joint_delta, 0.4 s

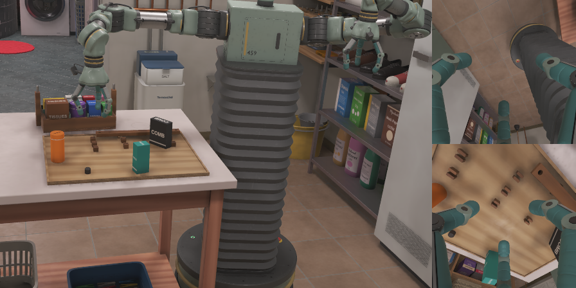R joints 104 79 -108 81 -119 104 36, 417 -591 1020, 0 1 -100, -38 92 1, 73, tips 0 -44 147, 39 22 147, -38 22 147. L joints 113 59 -80 120 -118 140 -58, 368 286 1215, 0 0 -100, 34 -94 0, 92, tips 0 53 146, 47 -27 147, -46 -27 147. Torso joints 435. Base. Camera 2235 -373 1648, -92 10 -37, 7 99 8

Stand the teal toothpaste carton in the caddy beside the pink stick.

R478358494451547463580499t500500500i500500500m500500500 L503500500499501502499499t500499500i500500500m500500500 T498 B500500500
